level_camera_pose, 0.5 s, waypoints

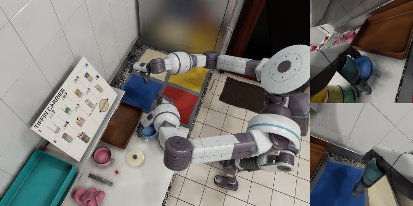R -108 1363 1021, -10 99 8, -76 -13 63, 119, tips 21 -14 152, 30 130 154, 6 130 155. L -38 1470 684, 5 100 -8, 86 0 51, 119, tips 22 14 152, 30 -130 153, 5 -130 155. Base. Camera 1519, 0 86 51, 100 0 0
R473841505490599508424487563119t500500500i500500500m500500500 L491868421505600492586500551119t500500500i500500500m500500500 B500500500

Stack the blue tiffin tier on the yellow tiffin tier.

L490868421505600492587500550111t500491502i500508502m500505500
